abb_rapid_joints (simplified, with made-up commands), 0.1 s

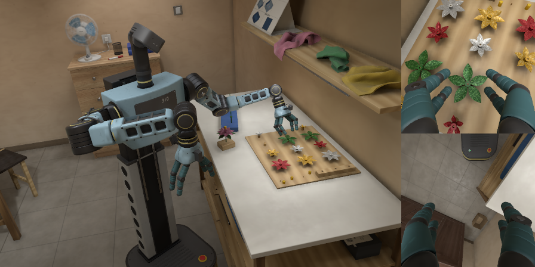R joints 111 33 -95 86 -73 98 143, 504 -139 327, 0 0 -100, 0 100 0, 112, tips 19 -66 131, 19 66 131, -19 66 131, -19 -66 131. L joints -23 39 65 76 68 -88 23, 268 674 76, 52 -10 -85, -20 -98 -1, 61, tips 19 38 131, 19 -39 131, -19 -39 131, -19 39 131. Torso joints 727. Base. Camera 1199 -626 956, -69 53 -48, 64 76 -8
T_ROB_R: MoveAbsJ [110.7,33.4,-95.0,85.9,-73.1,97.7,142.9], v10, fine, tool0;
T_ROB_R: g_MoveTo 111.7;
T_ROB_R: Set_thumb [18.6,-65.8,131.2];
T_ROB_R: Set_index [18.6,65.7,131.2];
T_ROB_R: Set_middle [-18.6,65.7,131.2];
T_ROB_R: Set_ring [-18.6,-65.7,131.2];
T_ROB_L: MoveAbsJ [-23.3,39.5,64.9,76.0,67.9,-87.8,22.7], v10, fine, tool0;
T_ROB_L: g_MoveTo 60.7;
T_ROB_L: Set_thumb [18.6,38.4,130.6];
T_ROB_L: Set_index [18.6,-38.5,130.6];
T_ROB_L: Set_middle [-18.6,-38.7,131.0];
T_ROB_L: Set_ring [-18.6,38.8,130.9];
Set_torso [726.9];
Set_base [0.0,0.0,0.0];

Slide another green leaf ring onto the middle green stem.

T_ROB_L: MoveAbsJ [-23.2,39.3,64.6,75.5,67.7,-87.2,22.2], v20, fine, tool0;
T_ROB_L: g_MoveTo 61.1;
T_ROB_L: Set_thumb [18.6,38.6,130.6];
T_ROB_L: Set_index [18.6,-38.8,130.6];
T_ROB_L: Set_middle [-18.6,-39.0,131.0];
T_ROB_L: Set_ring [-18.6,39.1,130.9];
Set_base [-0.1,0.0,0.0];
